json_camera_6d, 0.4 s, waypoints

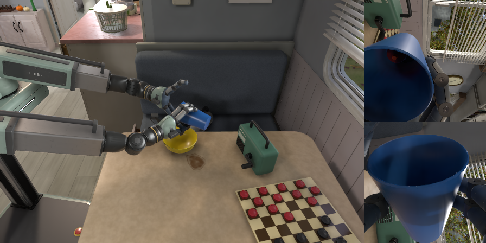R 33 -21 932, 76 -38 53, 9 -74 -67, 59, tips 0 -42 145, 12 35 147, -12 34 146. L 19 -53 921, 87 35 -34, 5 -76 -65, 126, tips 0 101 126, 12 -102 129, -12 -102 129. Camera 760, -1 -78 -63
{"right": {"position": [0.033, -0.021, 0.932], "rotation": [-0.646, -0.554, 0.524, 0.093, -0.739, -0.667], "gripper": 0.059, "thumb": [0.000, -0.042, 0.145], "index": [0.012, 0.035, 0.147], "middle": [-0.012, 0.034, 0.146]}, "left": {"position": [0.019, -0.053, 0.921], "rotation": [0.490, -0.552, 0.674, 0.048, -0.756, -0.653], "gripper": 0.126, "thumb": [0.000, 0.101, 0.126], "index": [0.012, -0.102, 0.129], "middle": [-0.012, -0.102, 0.129]}}

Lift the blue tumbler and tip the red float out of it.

{"right": {"position": [0.008, -0.042, 0.931], "rotation": [-0.634, -0.305, 0.711, -0.201, -0.823, -0.532], "gripper": 0.044, "thumb": [0.000, -0.033, 0.144], "index": [0.012, 0.027, 0.146], "middle": [-0.012, 0.028, 0.146]}, "left": {"position": [0.018, -0.053, 0.921], "rotation": [0.490, -0.552, 0.675, 0.037, -0.760, -0.649], "gripper": 0.126, "thumb": [0.000, 0.103, 0.125], "index": [0.012, -0.102, 0.128], "middle": [-0.012, -0.102, 0.128]}}
